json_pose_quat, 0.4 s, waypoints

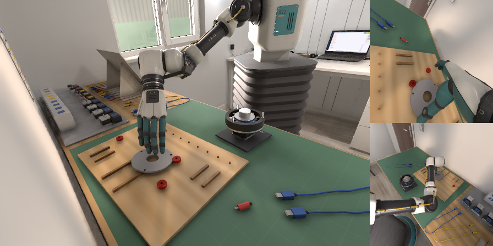R 516 -521 94, 4 -2 -100, 100 3 4, 96, tips 15 -29 113, 21 122 114, 4 123 114, -12 123 110, -28 118 91. Base. Camera 975 -434 387, -88 -3 -48, 1 100 -9
{"arm": {"position": [0.516, -0.521, 0.094], "rotation": [0.024, 0.697, 0.717, 0.007], "gripper": 0.096, "thumb": [0.015, -0.029, 0.113], "index": [0.021, 0.122, 0.114], "middle": [0.004, 0.123, 0.114], "ring": [-0.012, 0.123, 0.110], "little": [-0.028, 0.118, 0.091]}, "base": [0.000, 0.000, 0.000]}

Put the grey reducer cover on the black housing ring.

{"arm": {"position": [0.513, -0.543, 0.065], "rotation": [0.042, 0.522, 0.852, 0.000], "little": [-0.028, 0.119, 0.090]}}
